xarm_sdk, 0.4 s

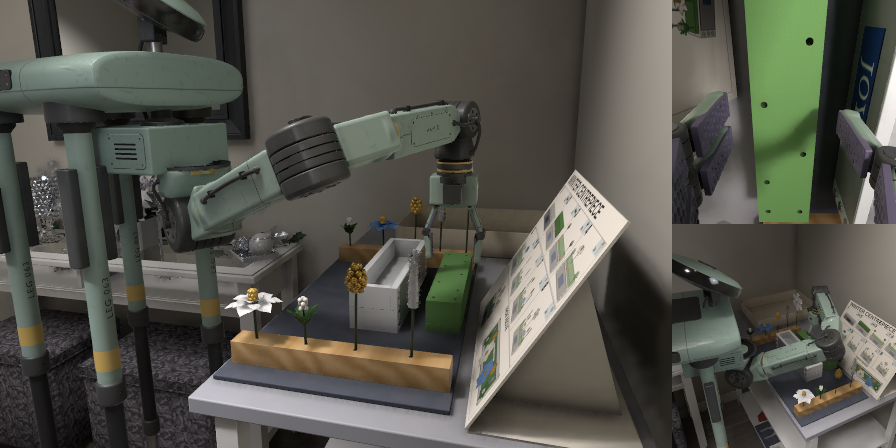R 647 227 109, 0 0 -100, -98 -18 0, 76. Base. Camera 899 -707 383, -46 86 -22, 88 47 -3
arm.set_servo_cartesian([646.6, 226.7, 109.5, -179.7, 0.0, -79.7])
arm.set_gripper_position(536)
base.move(0.0, 0.0, 0.0)

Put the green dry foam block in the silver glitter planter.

arm.set_servo_cartesian([645.9, 227.9, 75.9, -179.7, 0.0, -79.7])
base.move(-0.2, 0.0, 0.0)
